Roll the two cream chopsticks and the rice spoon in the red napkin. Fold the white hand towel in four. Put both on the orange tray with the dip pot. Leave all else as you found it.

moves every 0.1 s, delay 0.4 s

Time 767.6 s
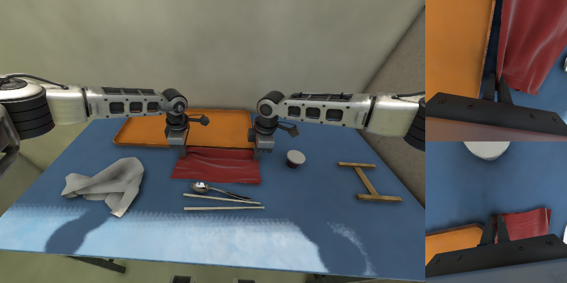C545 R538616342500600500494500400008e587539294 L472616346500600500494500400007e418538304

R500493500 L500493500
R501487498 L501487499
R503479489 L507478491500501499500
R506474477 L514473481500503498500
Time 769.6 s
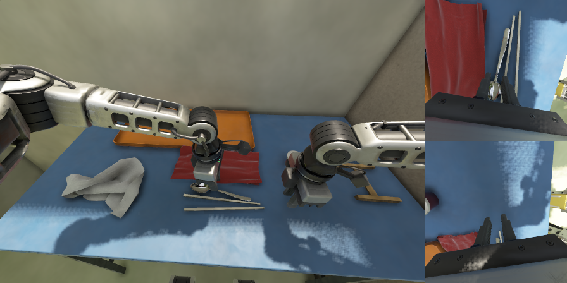C545 R550606296500600500494500400023e615532271 L501608309513599497476500403024e424535305

L500513500
L500509500
L500505500
hold
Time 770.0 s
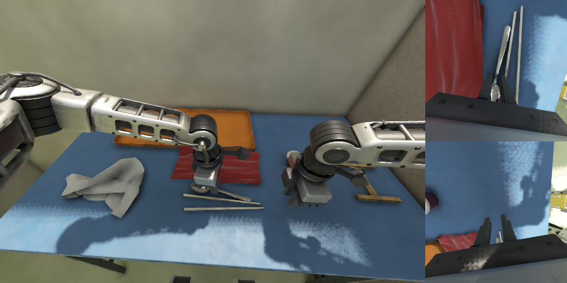C545 R550606296500600500494500400023e615532271 L501613309513599497476500403017e424537305

hold
hold
L500500500500500500483
hold
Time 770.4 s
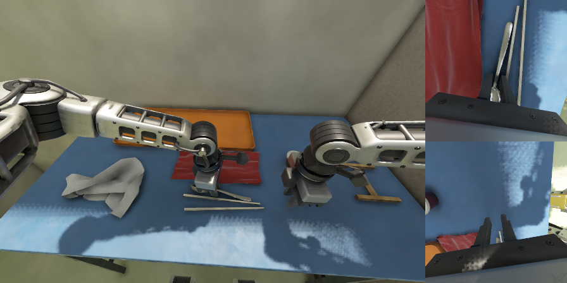C545 R550606296500600500494500400023e615532271 L501616309513599497476500403017e425540305

hold
hold
hold
hold
R500500500500500500534 L500493500
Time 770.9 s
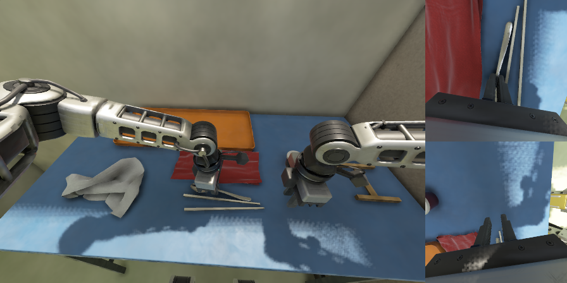C545 R550606296500600500494500400023e615532271 L501616309513599497476500403005e425540305

L497484502
L488473508
L478467514500499500500
L469475523500498500500
L462489531500497500500
L460497536499497500500e474496489
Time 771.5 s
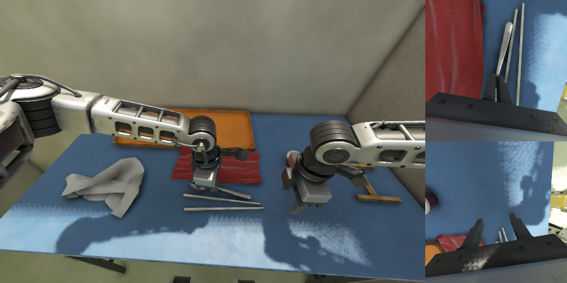C545 R550606296500600500494500400057e614532271 L498610310513599497476500403005e421536305

L460499536500497500500e479498490
L460500536500497501500e483500491
L460500536500496501500e486500492
L461500536500496500500e489501493
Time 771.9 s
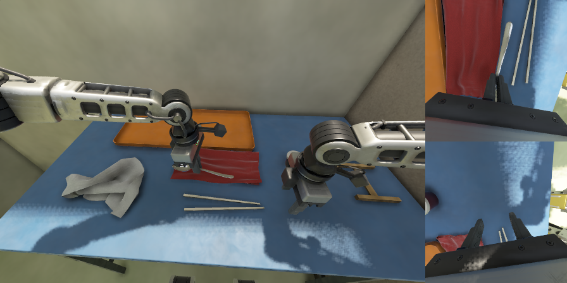C545 R550606296500600500494500400057e615532271 L485603321514599497479500402005e412533301

R498500500 L460500537501497500500e492501495
R487500501 L460501537501497500500
R473500502 L460501536500497500500
R461500502 L460501536500497501500
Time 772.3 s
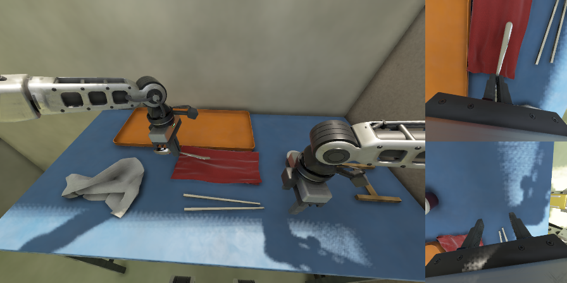C545 R550606296500600500494500400057e615532271 L467602337514599497485499401005e404532297

R453500503e462500537 L461501536501497501500
R449499503 L462506534501497500500
R449499503 L465515531500497500500
R449501503 L476523521
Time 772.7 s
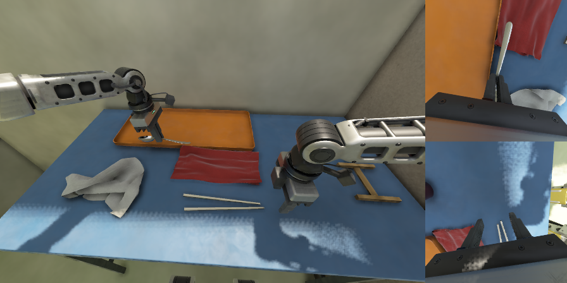C545 R539606297500600500494500400057e607533280 L447603355514599498490499401005e403534296

R452504503 L488526511
R462510502 L495521504
R474515501 L499513501
R487511501 L501506500
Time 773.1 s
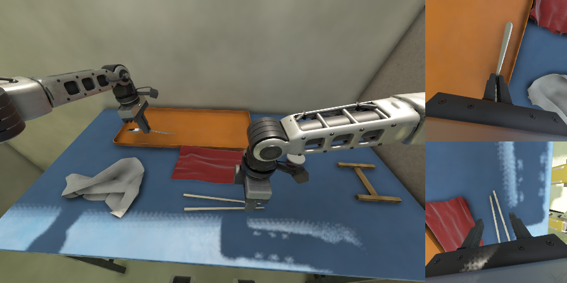C545 R516606298500600500494500400057e586534295 L433608368515599498494499400005e410539300

hold
hold
hold
R500509499e499503500 L500500500500500500519
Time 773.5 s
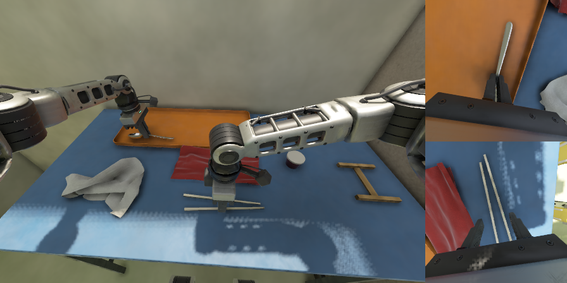C545 R504610299500600500494500400057e575538299 L432615369514599499493500400005e413543301

R499518499e497507500 L500498500
R499517499e496508500 L500493500
R499512500 L500488500
R500506500 L500480500
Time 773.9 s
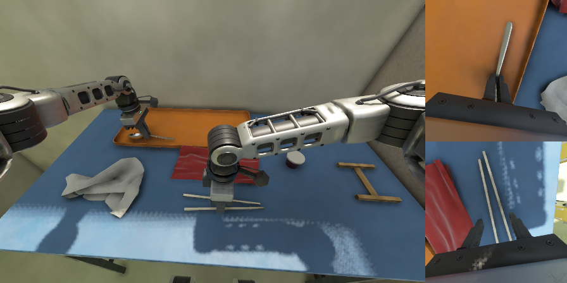C545 R504612299500600500494500400057e574539299 L432615369514599499494500400015e412543301

L500474501
L500482500
R500500500
hold
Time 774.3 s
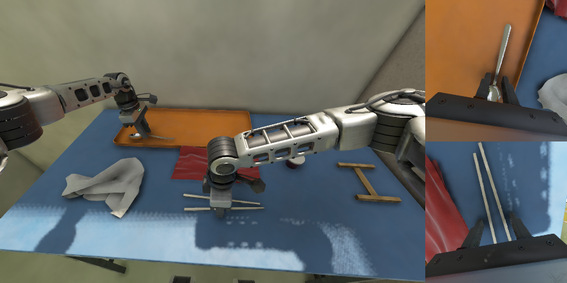C545 R504618299500600500494500400057e573542299 L432610369514599499493500400024e411540300

hold
hold
hold
R500500500500500500460
R500500500500500500460
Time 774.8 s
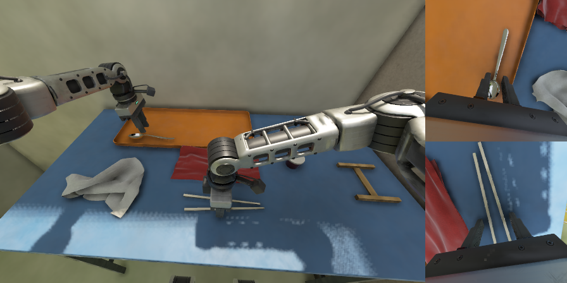C545 R504618299500600500494500400057e573542299 L432605369514599499494500400024e410538300

R500500500500500500460
R500500500500500500478
hold
hold
hold
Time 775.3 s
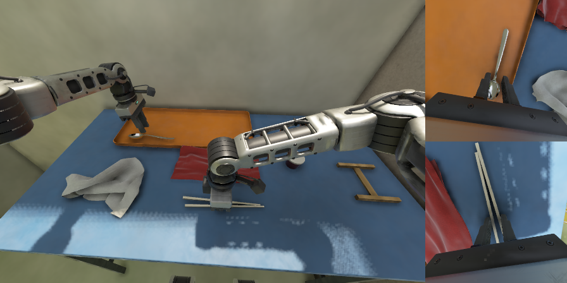C545 R504618299500600500494500400016e573542299 L432605369514599499494500400024e410538300

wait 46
R501493500 L508500489500500501500
R505486499 L518499477500500502500
R520481497 L525498467500500503500
R536480496 L530499461500500504500
R546487495 L532499458500500504500
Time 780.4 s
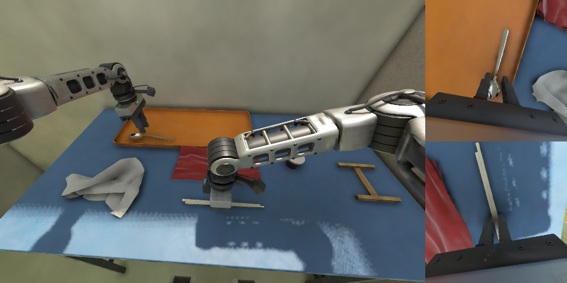C545 R504618299500600500494500400011e573541299 L432605369514599499494500400024e408537299

R550496494e548490476 L533499457500500503500e491490495
R551501495e545492472 L532500457500500503500
R551501495 L532499458500500504500
R551501495 L533500458499500504500
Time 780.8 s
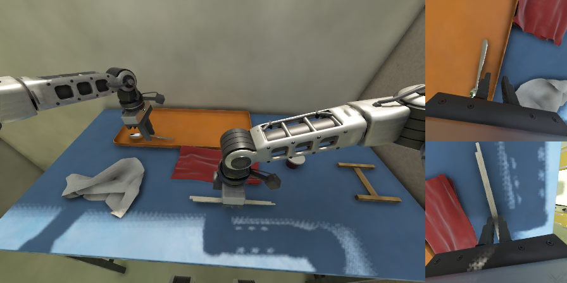C545 R512610298500600500494500400011e582537296 L442605356509600499494500400024e401535295

R551500495 L532503459499500504500
R551500495 L524511469
R551501494 L515517481
R551501495 L507513490
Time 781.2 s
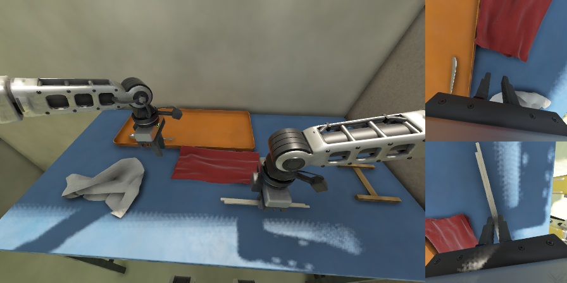C545 R538610295500600500494500400011e608534279 L458605334503600500494501400024e400531295

R549503495 L502505497
R542511496
R532519497
R517519499
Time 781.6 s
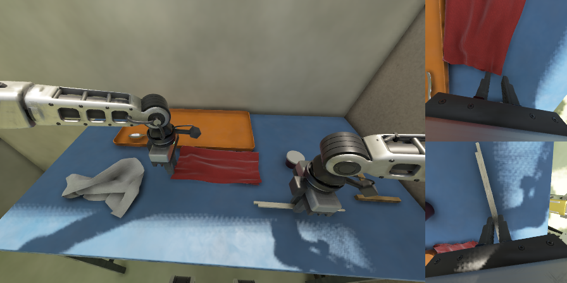C545 R560610292500600500494500400011e622533257 L467610323500600500494500400024e404533297

R505513500
R500506500
hold
R500500500
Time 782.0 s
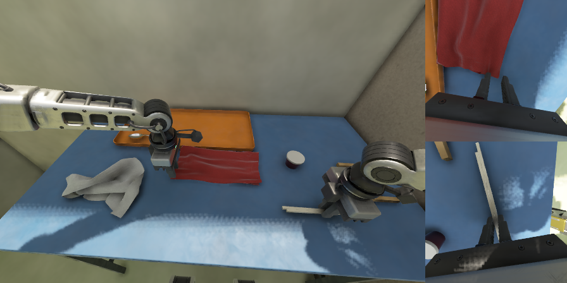C545 R576614291500600500494500400011e626534246 L467610322500600500494500400024e404533297

hold
hold
hold
hold
hold
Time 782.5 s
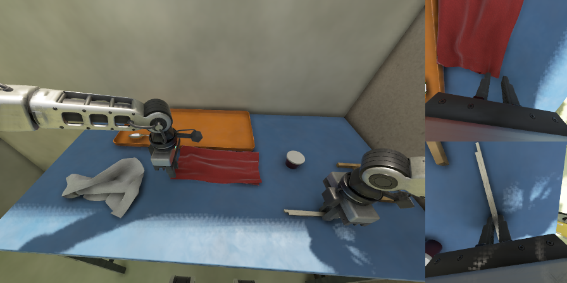C545 R577618291500600500494500400011e626535246 L467610322500600500494500400024e404533297

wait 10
R500499500500500500511 L500500500500500500496
R500497500
R500493500
R498487501
R488479508
R476475516e493490526 Le500500501
R465484524e485490544
R458495529e477494554 L500501500
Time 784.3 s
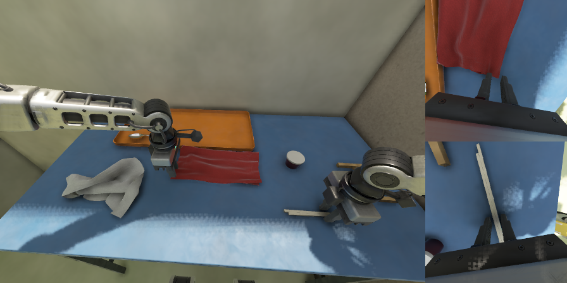C545 R577616291500600500494500400022e626534245 L467610322500600500494500400020e404533297

R454500530e472498554 L500505500502500500500
R454501530e467500550 L500510499503500500500
R454502531e463501546 L500513498
R456503530e464504539 L500514499
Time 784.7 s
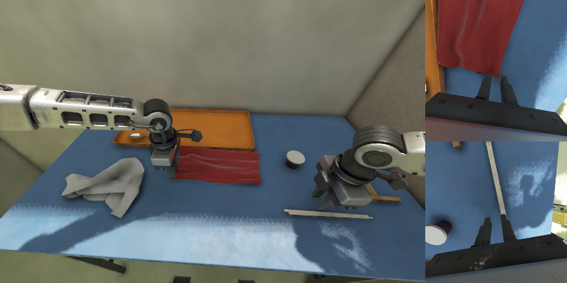C545 R565607299500600500494500400022e620531263 L467610322500600500494500400020e404533297

R467510522e471505528 L500513501
R480516513e480508516 L500510500
R491511506 L500505500
R498504502
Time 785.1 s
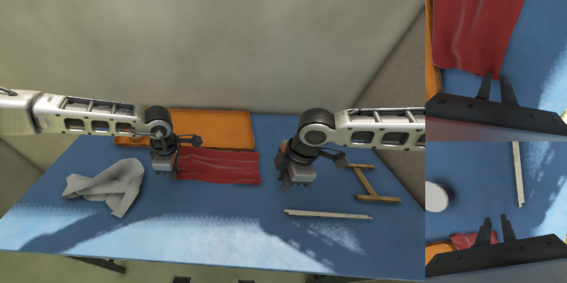C545 R545608313500600500494500400022e604532283 L467615322500600502494502400020e404535297

hold
hold
hold
R500500500
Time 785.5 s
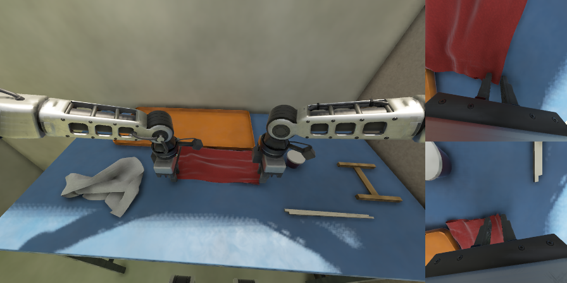C545 R537612318500600500494500400022e598533288 L467617322500600503494503400020e404536297

R501503500
R502509501
R503511501
R501510500
R500506500
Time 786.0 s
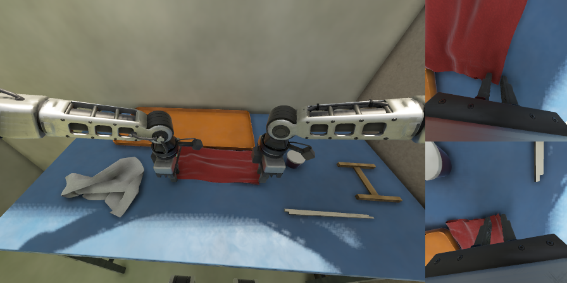C545 R537612318500600500494500400022e598533288 L467617322500600503494503400020e404536297

R500503500
hold
hold
hold
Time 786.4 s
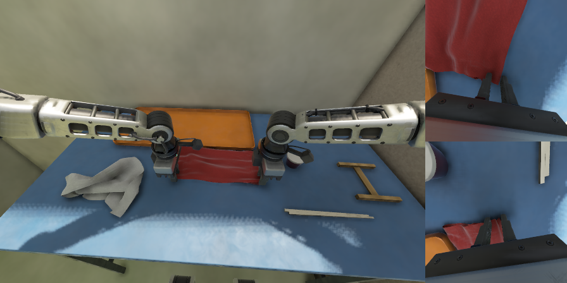C545 R538616318500600500494500400022e598535288 L467617322500600503494503400020e404536297

R500500501500502500490 L500503500500501500490
R500500501500503500490 L500503500500503500490
R500500500500503500490 L500503499499504500491
R500500500500503500494 L499503498499503500495
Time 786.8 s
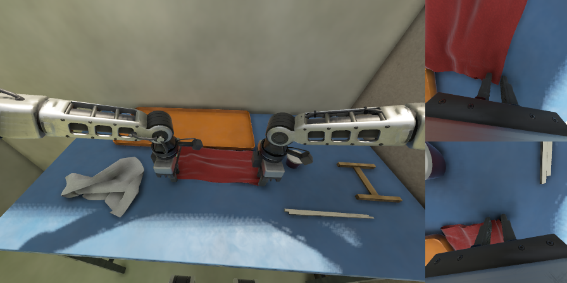C545 R538617318500600500494500400022e598536288 L467617322500600503494503400020e404536297

R500500500500499500495 L499503499499499500500
R500501500500496500500 L499503499499496501500
R500502500500496500500 L499503499499496501500
hold
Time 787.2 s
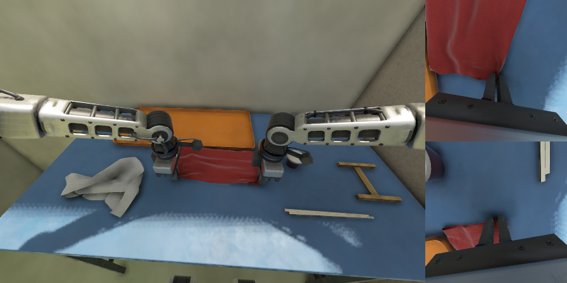C545 R538617318500600500489500401004e598536288 L467617322501600503489504401002e404536297

L499503499
hold
R500500500 L499502499
R500495500 L499496500498500500500
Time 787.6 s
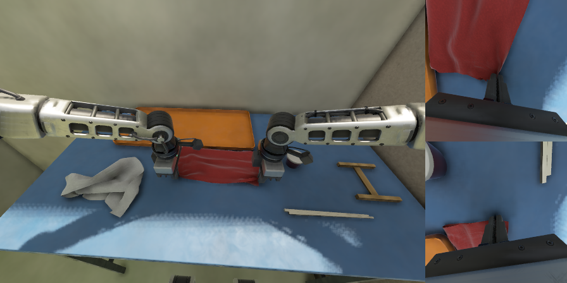C545 R538617318500600500494500400004e598536288 L467617322500600503494503400002e404536297

R500488501 L500487501e499490500
R500478502500500500495 L501475503499500500500
R500469504 L501467504498500501500
R501459507 L501459507
R501452510 L501451510
R501449510e501474497 L501448511
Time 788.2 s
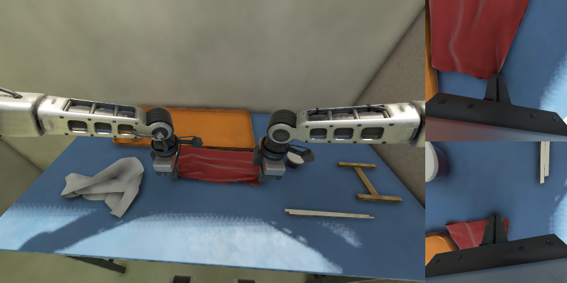C545 R538614318500600500494500400003e599535287 L467615322500600502494502400002e404535297

R501448510e498474498 L501448511
R501448511e496477499 L502448511
R501449513e494479500 L502449513500500500500
R501451518e490479502 L502451518
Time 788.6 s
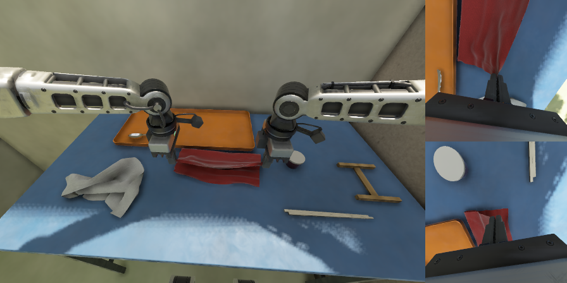C545 R538597321500600500494500400002e600527286 L468597325500600500494500400002e404527297

R502453523 L502453523
R502456529 L502456529
R502459533 L502459533
R502461535500500500500 L503461536
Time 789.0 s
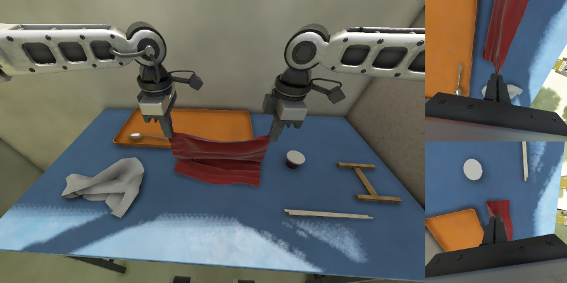C545 R539571327500600500494500400002e597514286 L469571332500600500494500400002e407515296

R503464536 L503463536
R503472537 L503472537
R503482537 L502482537
R502499524 L501500524
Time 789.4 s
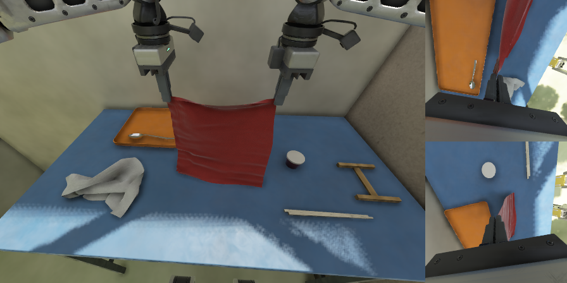C545 R540554338500600500494500400002e591509288 L470554343500600500494500400002e414509298

R501517507e500504501 L500517506
R500524487 L498524487
R499523470 L497523471e460504492
R498524460 L497524460e458503489
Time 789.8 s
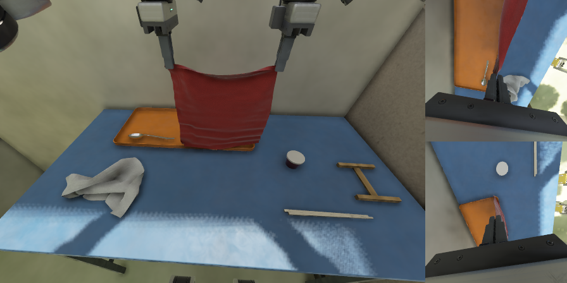C545 R541541355499600499494499400002e573506295 L471541360500600499494499400002e433506302

R498526457 L497526457
R498530457 L498530457
R497531457 L498531457
R497532456e523511487 L497531456
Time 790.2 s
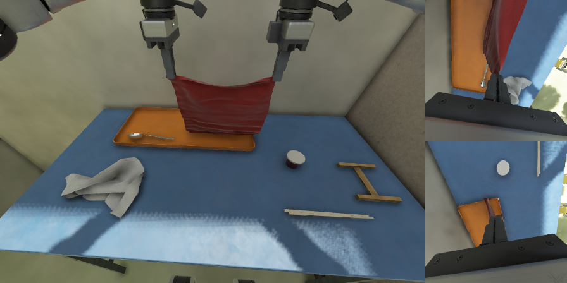C545 R541549350500600500494500400002e582508292 L471549354499600500494500400002e424508301

R497531456e519509488 L497532456
R497531457e517509489 L498532457
R498532457 L498531458
R498533457 L497533457
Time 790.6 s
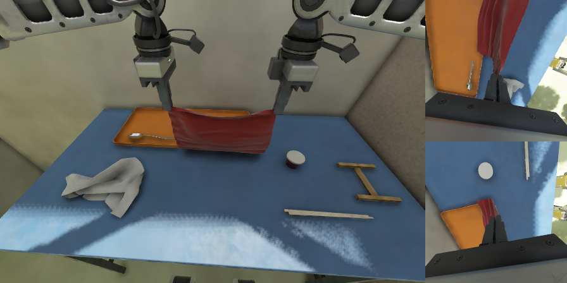C545 R539564329500600501494501400002e598513284 L469564333500600501494501400002e406513295

R498534459 L497534458
R497535461 L498535460e492513497
R497536461 L498536462e496512499
R498537462 L498537462
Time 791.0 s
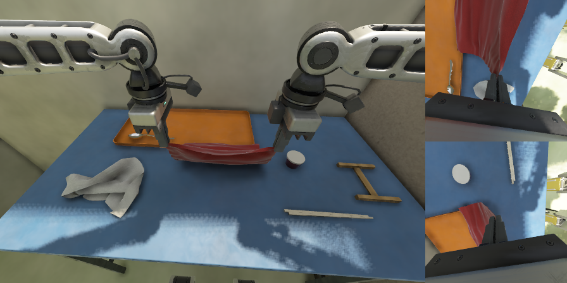C545 R538578309500600500493500400002e605519280 L468578314499600500494500400002e399518292

R498537463e499519503 L498537463
R498534467e496518505 L498534467
R498530472e496517506 L498530472
R499525478 L498525477
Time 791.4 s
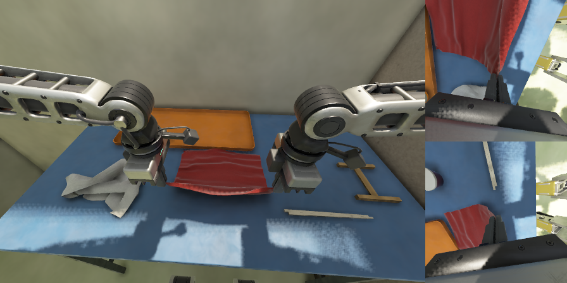C545 R537594292500600500494500400002e607526280 L467594296500600500494500400002e397525292

R499520483 L499521482
R499516487 L500517487
R499513490 L499513491
R500508494 L499507495
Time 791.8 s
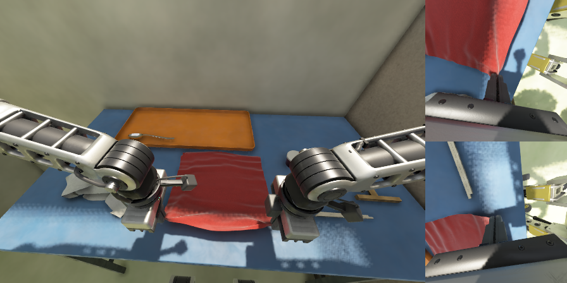C545 R536607279500600500494500400002e605532282 L466607284500600500494500400002e398531293

R500503498 L500503498
hold
hold
R500499501500500500526 L500498500500500500522
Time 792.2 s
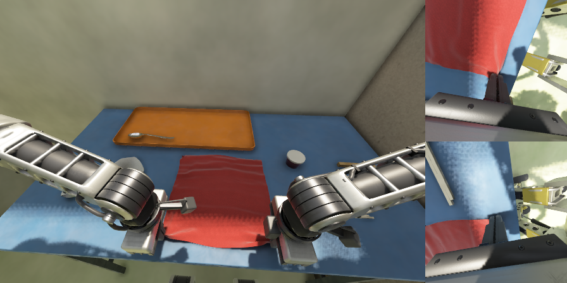C545 R535614273500600500494500400002e604538283 L466614277500600500494500400002e399538293

R500498500 L500498499499500500500
R500500496496500500500 L500500495495500500500
R501500493492500500500 L499500493492500500500
R504492496491500500500 L497488497491500500500
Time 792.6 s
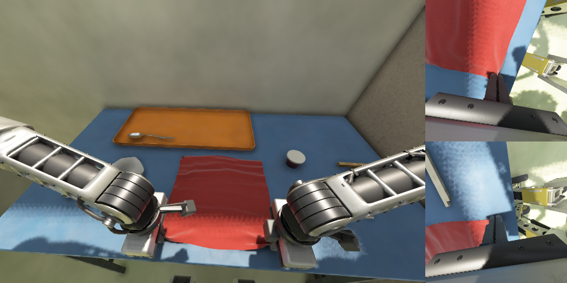C545 R535615272500600500494500400002e604538283 L466615277500600500494500400002e399538293

R510483500492500500500 L494475507493500500500
R521481509 L489476525e483478488
R531482517501500500500 L485483541500500499500
R538488520504500500500 L483490548502500498500
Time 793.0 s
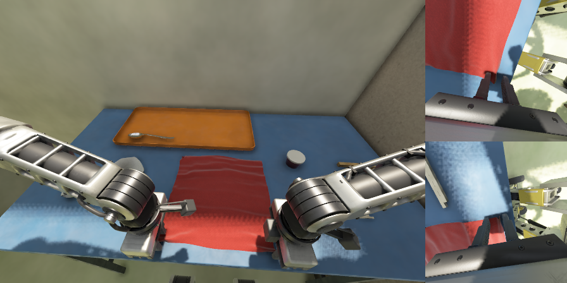C545 R536615271500600494494494400028e604538282 L465615275500600493494493400024e398538293

R541494521505500500500 L482494549502500497500
R542496522505500500500 L481494551503500497500
R542497521505500499500 L481494551503500498500
R542500521505500499500 L482494550503500498500e501495500
